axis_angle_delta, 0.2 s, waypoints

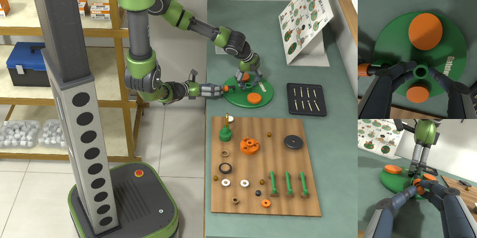R 466 -99 888, 92 -39 -7, -34 -86 39, 3, tips 0 -9 144, 12 12 145, -12 10 146. L 581 -129 887, 1 0 -100, 97 -24 1, 24, tips 0 30 146, 12 -10 144, -12 -13 145. Base. Camera -351 -1330 2118, 33 64 -69, 89 -46 -1

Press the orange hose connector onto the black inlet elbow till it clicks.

right position: -0.9 0.4 0.0; rotation: 0.66 0.33 0.67 0.4; gripper: 0.0; thumb: 0.0 0.8 -0.4; index: 0.0 -0.8 -0.2; middle: 0.0 -1.0 -0.4
left position: -0.6 0.1 -0.1; rotation: 0.50 0.85 -0.16 0.5; gripper: 0.9; thumb: 0.0 -3.3 -1.3; index: 0.0 1.0 -0.4; middle: 0.0 1.3 -0.6
base: 0.0 0.0 0.0
